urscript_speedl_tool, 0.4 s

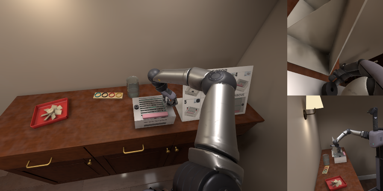R 148 529 454, 0 100 0, 91 0 -41, 34, tips 13 16 105, 20 63 106, 6 63 106, -9 34 51. Base. Head -33 46. Camera 1486, 0 72 70, 100 0 0

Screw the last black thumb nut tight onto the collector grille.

speedl(in_tool([0.001, 0.001, 0.000, 0.00, -0.01, -2.11]), a=5)
rq_move(144)
set_thumb([0.000, 0.000, 0.000])
set_index([0.000, 0.000, 0.000])
set_middle([0.000, 0.000, 0.000])
set_ring([0.000, 0.000, 0.003])
set_base([0.000, 0.000, 0.000])
set_head([0.00, 0.00])
